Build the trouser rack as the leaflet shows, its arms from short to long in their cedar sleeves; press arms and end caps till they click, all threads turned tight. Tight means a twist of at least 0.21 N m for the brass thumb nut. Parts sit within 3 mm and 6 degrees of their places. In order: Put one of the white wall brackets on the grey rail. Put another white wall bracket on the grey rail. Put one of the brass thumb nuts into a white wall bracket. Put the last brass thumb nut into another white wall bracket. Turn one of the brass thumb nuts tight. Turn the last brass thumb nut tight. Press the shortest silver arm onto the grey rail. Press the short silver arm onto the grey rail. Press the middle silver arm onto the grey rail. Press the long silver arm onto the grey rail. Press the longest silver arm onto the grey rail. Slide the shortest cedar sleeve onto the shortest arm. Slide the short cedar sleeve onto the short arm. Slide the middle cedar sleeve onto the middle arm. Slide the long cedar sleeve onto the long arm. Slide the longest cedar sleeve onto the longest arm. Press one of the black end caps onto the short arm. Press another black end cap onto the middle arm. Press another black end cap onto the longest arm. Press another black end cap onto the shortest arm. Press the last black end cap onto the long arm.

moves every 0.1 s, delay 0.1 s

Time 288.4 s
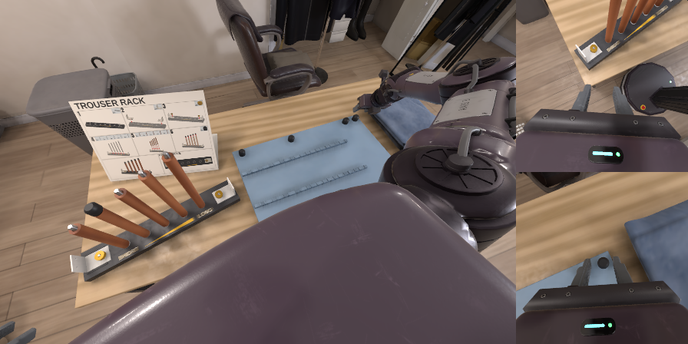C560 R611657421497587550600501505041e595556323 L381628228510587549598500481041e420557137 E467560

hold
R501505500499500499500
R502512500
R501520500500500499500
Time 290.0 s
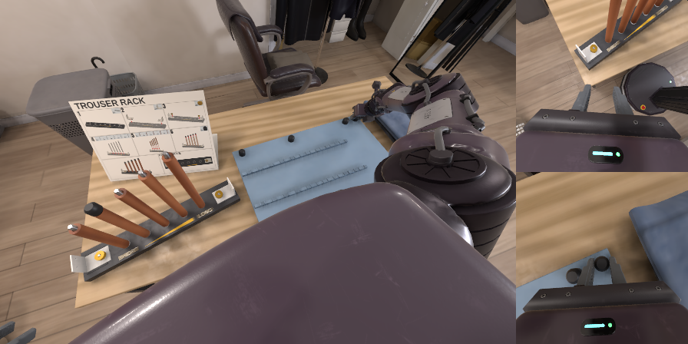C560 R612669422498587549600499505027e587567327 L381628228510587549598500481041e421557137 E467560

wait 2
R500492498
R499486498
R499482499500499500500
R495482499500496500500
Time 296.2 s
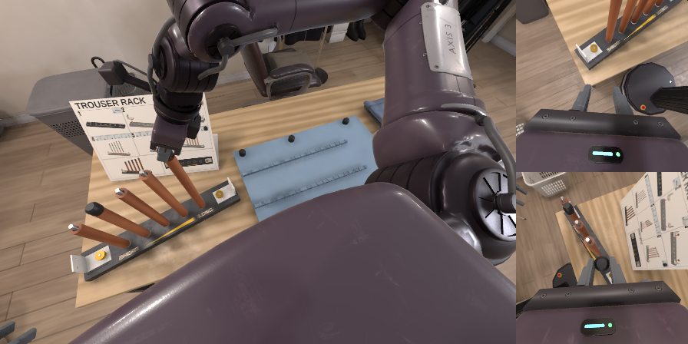C560 R449586310451587497493500600027e553526339 L381628228510587549598500481041e421557137 E467560

hold
R502500500
R503500500
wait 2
R502503500
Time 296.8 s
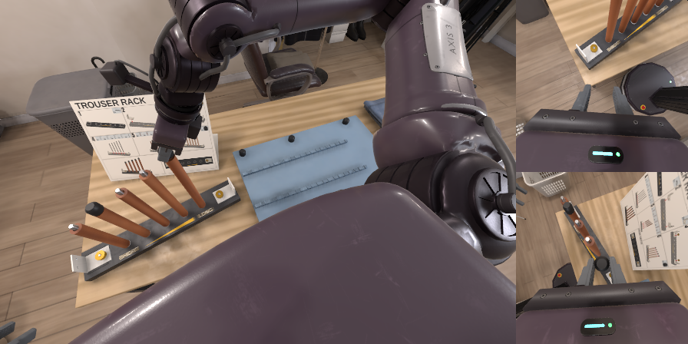C560 R450586310451587496493500600027e553526339 L381628228510587549598499481041e421557137 E467560

R502506499
R502507499
R502506499
R503509500500500499500
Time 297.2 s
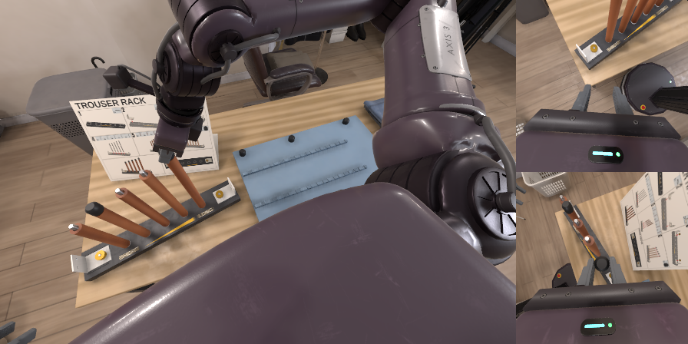C560 R449588310450587497493500600027e553527340 L381628228510587549598500481041e421557137 E467560

R503511500
hold
hold
R503508499
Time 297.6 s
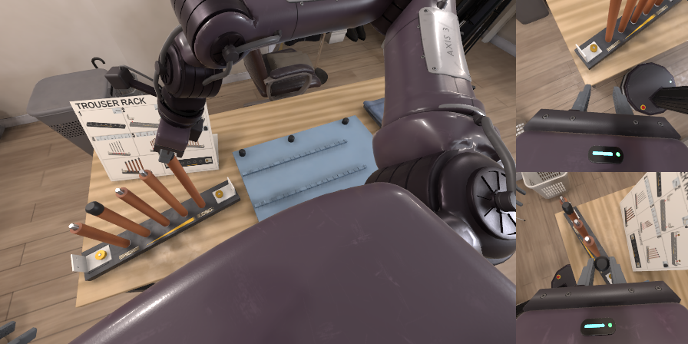C560 R449588311449586497493499600027e553528340 L381628228510587549598500481041e421557138 E467560

R503504499
R503501499
R503498499
R503497499
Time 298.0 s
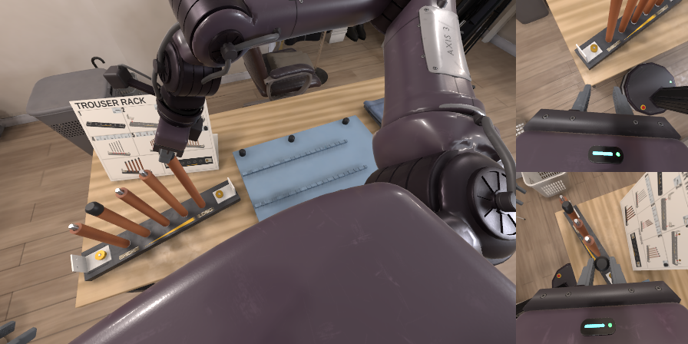C560 R450588310450587497493500600027e553527340 L381628228510587549598499481041e421557137 E467560

hold
hold
hold
R502494499
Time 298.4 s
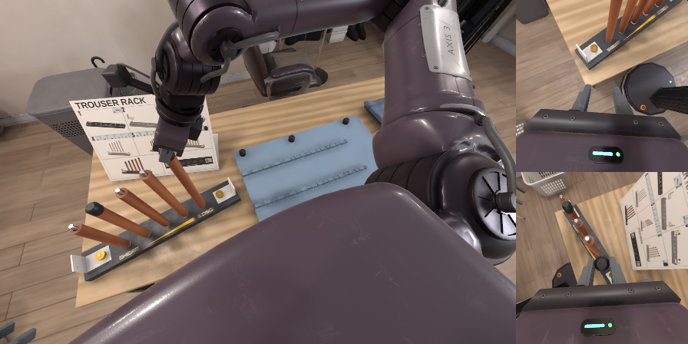C560 R450587310451587497493500600027e553526340 L381628228510587549598499481041e422557137 E467560

R501489499
R497487496
R490489492
R480496488e474491498
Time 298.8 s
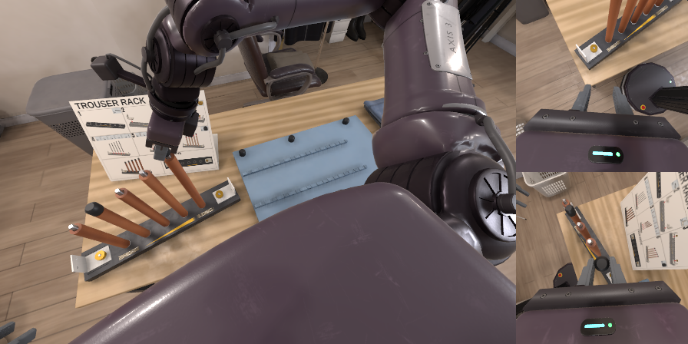C560 R447583309451587497493500600027e549524339 L381628228510587549598500481041e421557137 E467560

R473504484e467493498
R475511485
R482514489
R492513494
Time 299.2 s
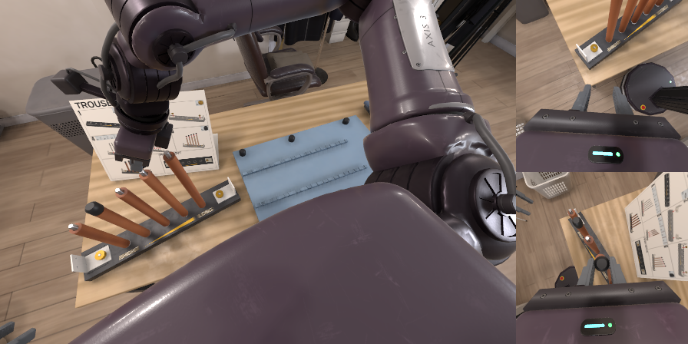C560 R437587303451587497493500600027e537523338 L381628228510587549598499481041e422557137 E467560

R499509497
R502504499
hold
R501500500
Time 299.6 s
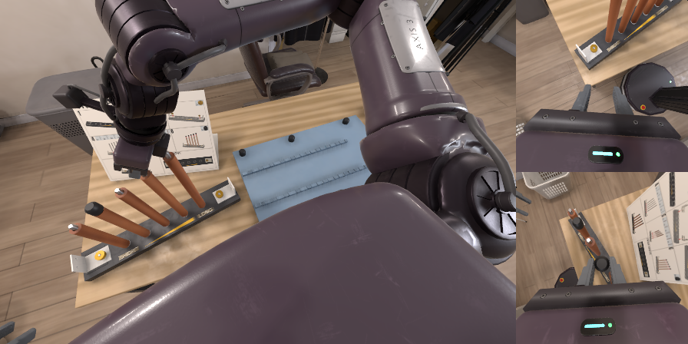C560 R436589302451587497493500600027e536524338 L381628228510587549598500481041e422557137 E467560

hold
hold
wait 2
R502499500
R502499500
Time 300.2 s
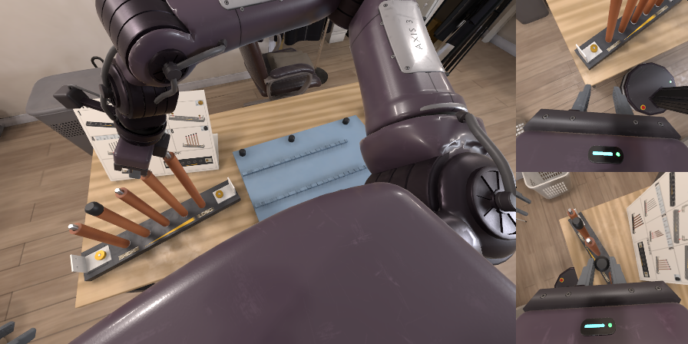C560 R436589302451587497493500600027e536524339 L381628228510587549598500481041e422557137 E467560

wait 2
R501500499
R501501499500500501500
R501502499
R502504500
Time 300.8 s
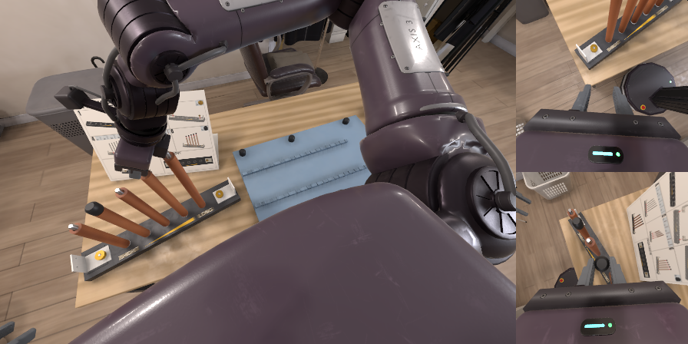C560 R436590302450587497493500600027e536524339 L381628228510587549598499481041e422557137 E467560

R502505500
R501505499
hold
hold
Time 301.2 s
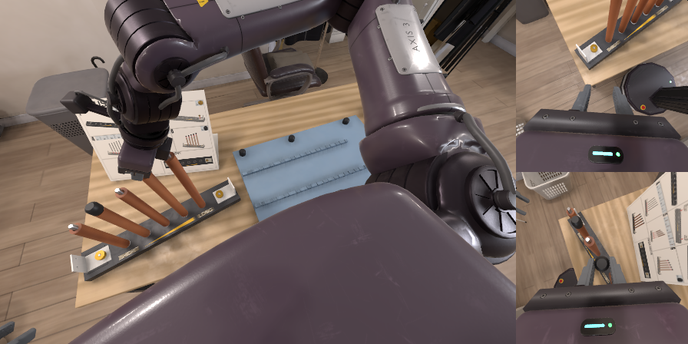C560 R436592302450587497493500600027e536526339 L381628228510587549598499481041e422557137 E467560

hold
R502503500
R502506500
R502507499
R502506499
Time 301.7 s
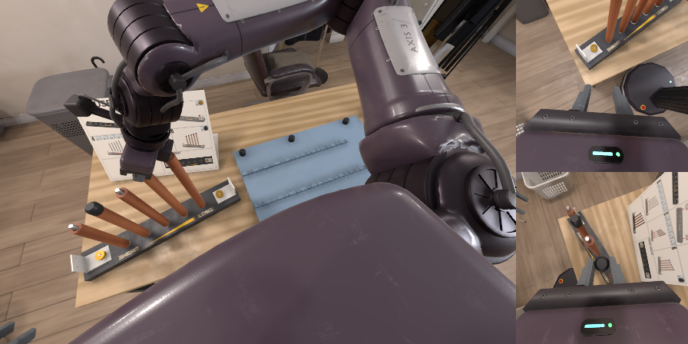C560 R436594302450587497493500600027e535527339 L381628228510587549598500481041e422557137 E467560

R502508499
R502510499
R502511500
hold
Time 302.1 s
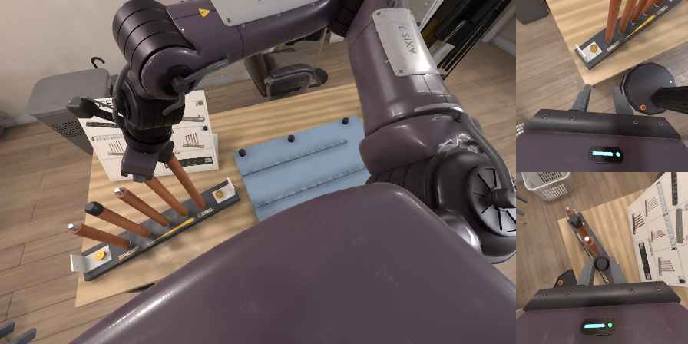C560 R435594302448586497493500600027e535528340 L381628228510587549598500481041e421557138 E467560

hold
R502507500
R503504499
R502500499
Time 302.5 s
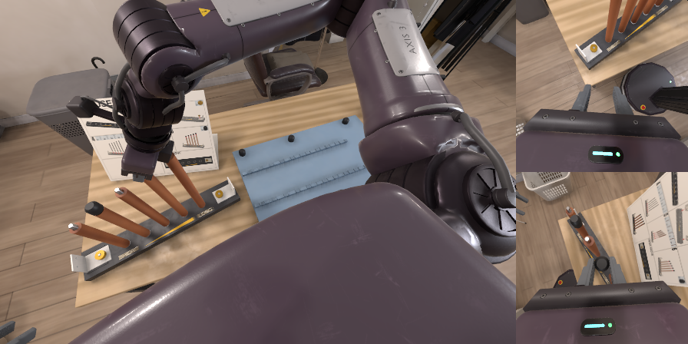C560 R435594302449586497493500600027e535527340 L381628228510587549598499481041e421557138 E467560

R502497499e498493498
R502496499e498494498
hold
hold
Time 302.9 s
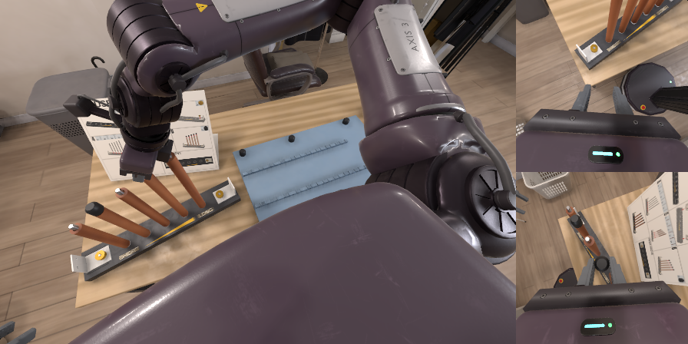C560 R436593302450587497493500600027e535526339 L381628228510587549598499481041e422557137 E467560

hold
R502494500
R501489499
R497488496
R490491492
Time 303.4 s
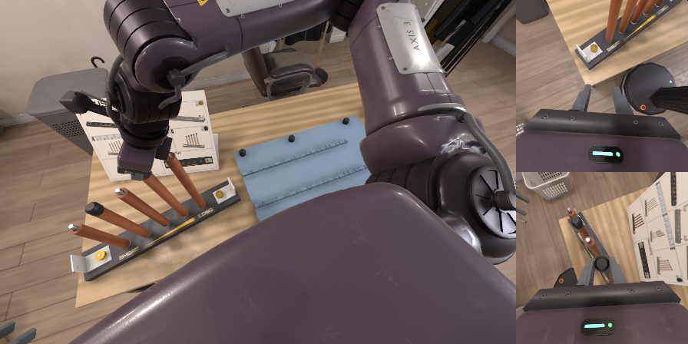C560 R436591302450587497493500600027e536525339 L381628228510587549598500481041e422557137 E467560

R480497488
R473503484
R476510485
R483515489500500500500e477503494
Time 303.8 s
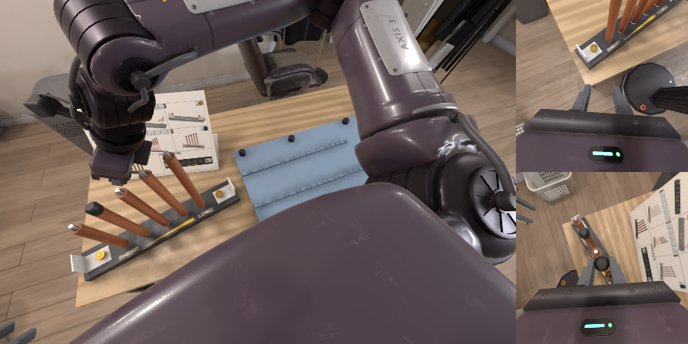C560 R427590296451587497493500600027e525524336 L381628228510587549598500481041e421557137 E467560

R492513494
R499509498
hold
hold
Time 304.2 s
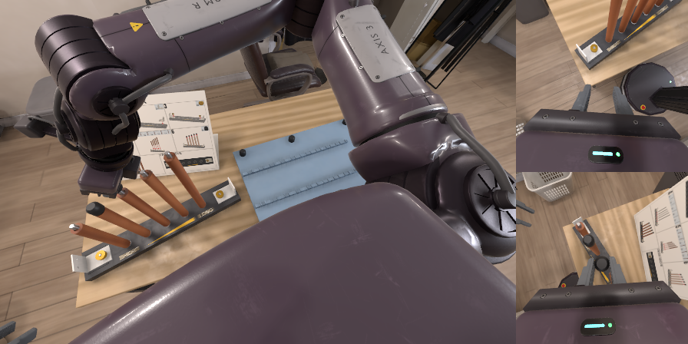C560 R422596293451587497493500600027e519525335 L381628228510587549598500481041e422557137 E467560

hold
hold
R501500499
hold
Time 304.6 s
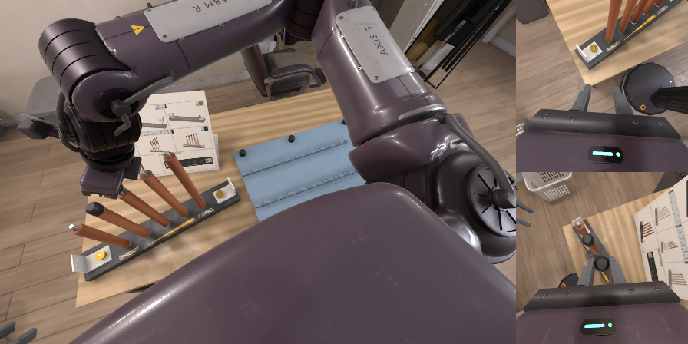C560 R422596293451587497493500600027e519526335 L381628228510587549598499481041e422557137 E467560

R501500500
R501501500
R501503499
R501505499
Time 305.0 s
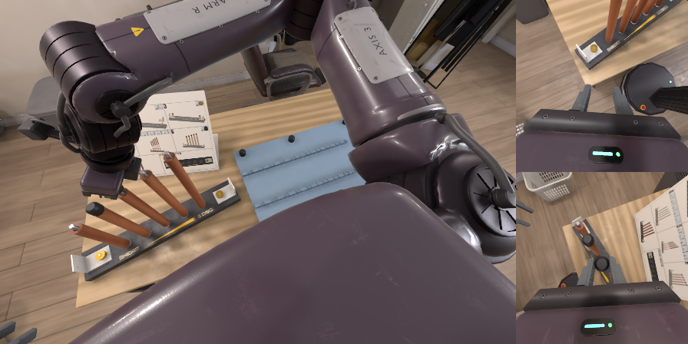C560 R422597293451587497493500600027e519526335 L381628228510587549598500481041e422557137 E467560

R501505500
R502504500
R502503500
hold
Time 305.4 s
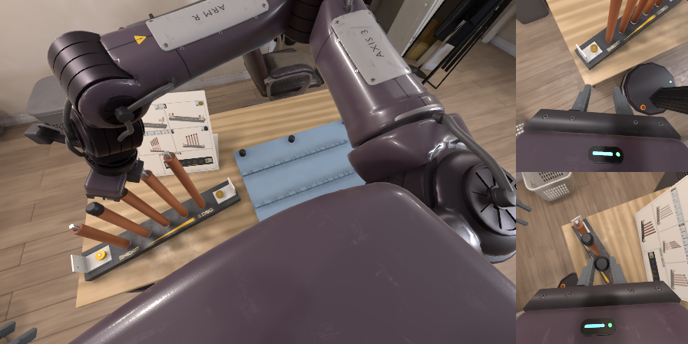C560 R422599293451587497493500600027e518527335 L381628228510587549598500481041e422557137 E467560

hold
hold
R501502499
R501505500
R502507500
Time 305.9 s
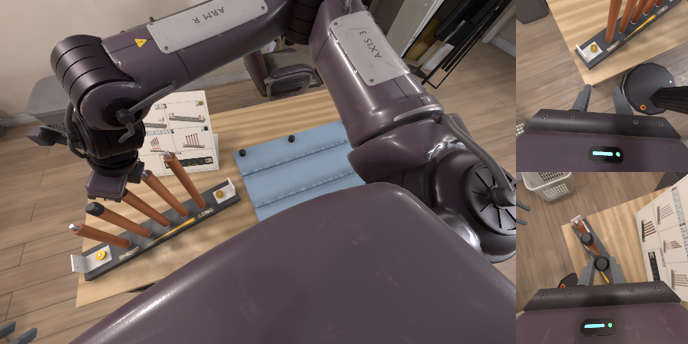C560 R422600293451587497493500600027e518528335 L381628228510587549598500481041e422557137 E467560

R502507499
R502510499
R502512500
hold
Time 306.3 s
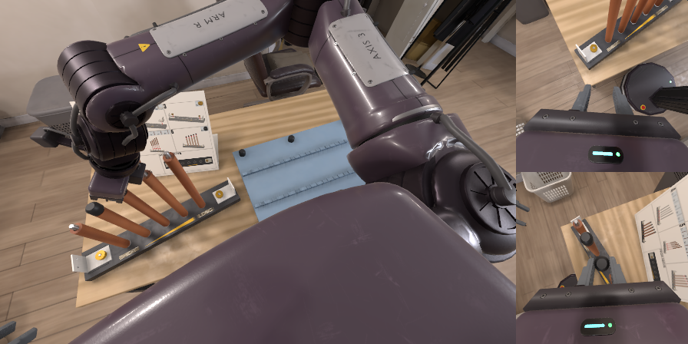C560 R421601294449586497493500600027e518529336 L381628228510587549598500481041e421557138 E467560

hold
R502508499
R502504499
R502500499
R502497499
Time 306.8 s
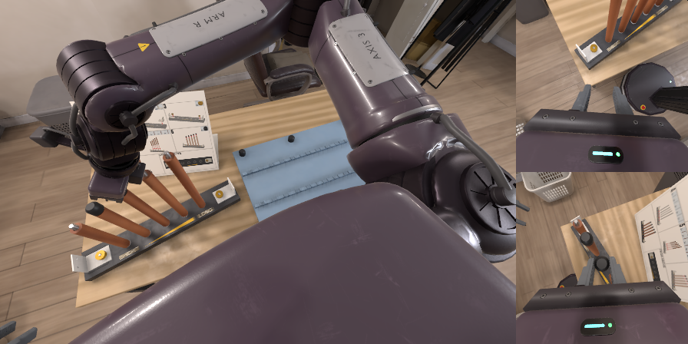C560 R421600294450586497493499600027e518528335 L381628228510587549598499481041e421557138 E467560

R502496499
hold
hold
R502498499
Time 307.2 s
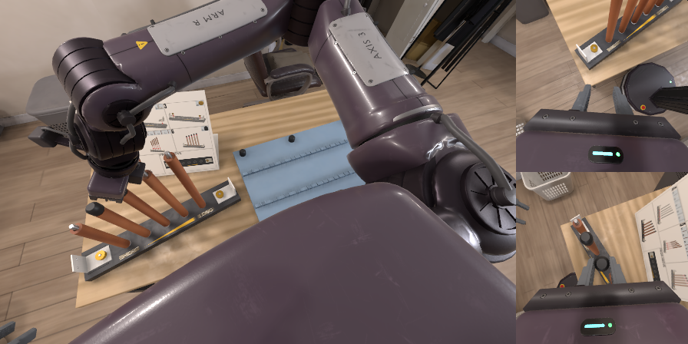C560 R422600293451587497493500600027e518528335 L381628228510587549598500481041e422557137 E467560

R502499499500500500515
hold
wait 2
R502500500
hold
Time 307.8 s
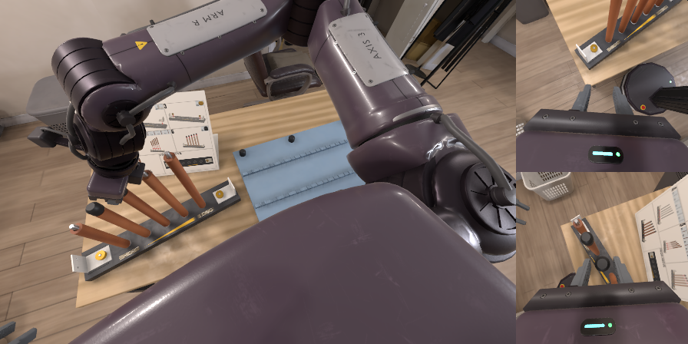C560 R422600293451587497493500600042e518528335 L381628228510587549598500481041e422557137 E467560

hold
hold
R501493500
R502486500
R503476500e504487497
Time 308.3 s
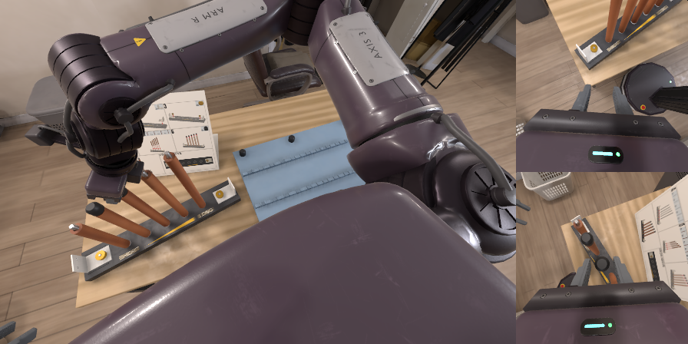C560 R422598293451587497493500600042e518528335 L381628228510587549598499481041e422557137 E467560

R506469502e509482497
R513467509
R522469516500499500500
R533475526
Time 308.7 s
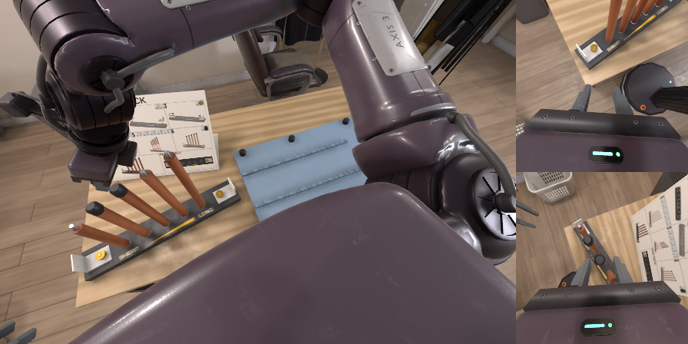C560 R426585296451587497493500600042e523521335 L381628228510587549598499481041e422557137 E467560

R542482533500499501500
R547492537e556507507
R548499538500502500500e555510503
R547506538500504499500e552512499
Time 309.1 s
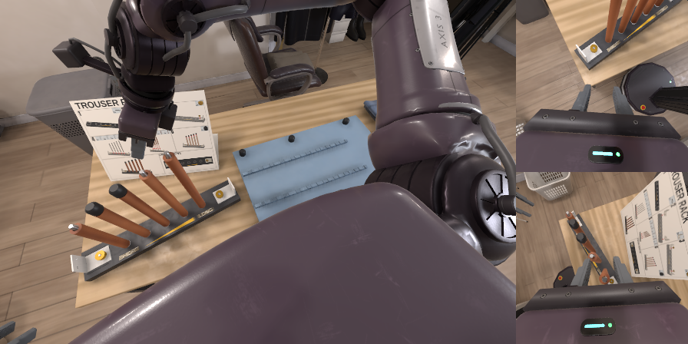C560 R446579314450586497493499600042e551523339 L381628228510587549598500481041e421557137 E467560

R546511537500505499500
R546514537500506500500
R547517537500506500500
R547520536500506500500
